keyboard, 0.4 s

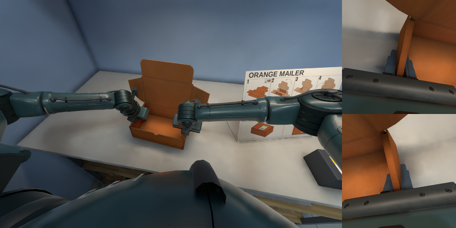R 76 487 353, 11 92 38, 96 0 -28, 9. L -143 487 416, 12 92 38, 96 0 -29, 14. Base. Camera 509, 0 74 68, 100 0 0

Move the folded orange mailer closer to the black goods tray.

R> w1 z15 L> x1
